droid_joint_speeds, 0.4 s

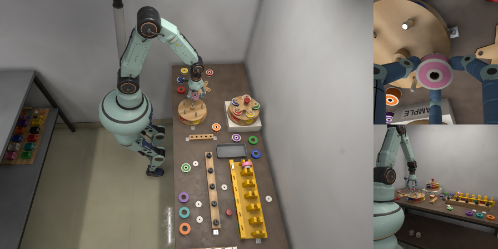R joints -3 10 129 -2 33 -39, 346 20 118, 0 -1 -100, 72 70 -1, 45, tips 0 -32 146, 26 15 146, -26 15 146. Torso joints 270. Base. Camera 242 -947 1290, 3 54 -84, 100 -5 0

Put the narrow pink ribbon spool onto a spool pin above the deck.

[0.00, 0.15, 0.03, -0.01, -0.18, 0.01, 0.78, 0.000, 0.000, 0.000, 0.000, 0.000, 0.000, 0.000, 0.000, 0.000, 0.000, 0.000, 0.000, 0.000]
